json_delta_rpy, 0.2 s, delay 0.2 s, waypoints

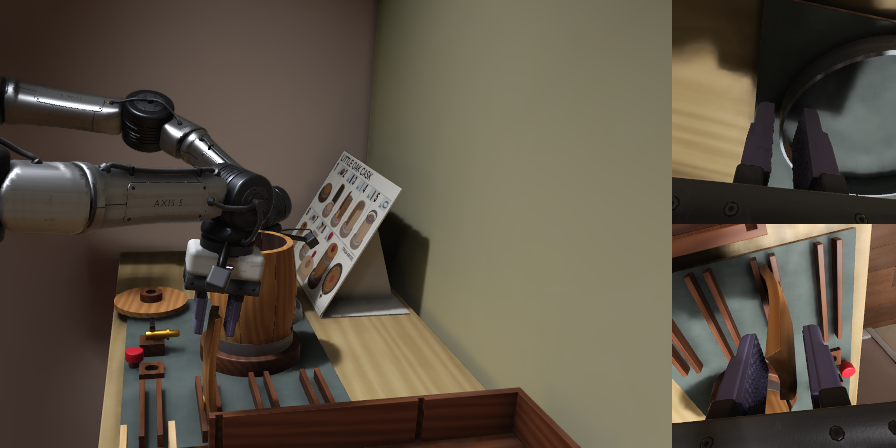R 509 -388 170, -14 0 -99, -99 -1 14, 30. L 636 64 44, -1 14 -99, 0 -99 -14, 18. Base. Camera 446 -1243 548, 24 93 -27, 97 -23 6

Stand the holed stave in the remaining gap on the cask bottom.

{"right": {"position": {"x": -0.6, "y": -0.5, "z": -11.8}, "rotation": {"roll": 0.1, "pitch": -0.1, "yaw": 0.2}, "grip": 0.00}, "left": {"position": {"x": 1.1, "y": 1.4, "z": -12.4}, "rotation": {"roll": 0.5, "pitch": -0.3, "yaw": 0.0}, "grip": 0.00}, "base": {"forward": 0.5, "left": 0.0, "turn_left": 0.0}}
